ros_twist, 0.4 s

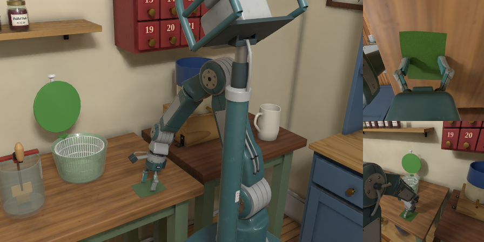R 391 118 14, 2 30 -95, 100 -5 0, 57. Camera -650 763 786, 73 -56 -39, -60 -80 2

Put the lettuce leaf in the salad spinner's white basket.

twist: {linear: {x: 0.000, y: 0.007, z: -0.024}, angular: {x: 0.00, y: 0.00, z: 0.00}}
gripper: {position: 0.057}
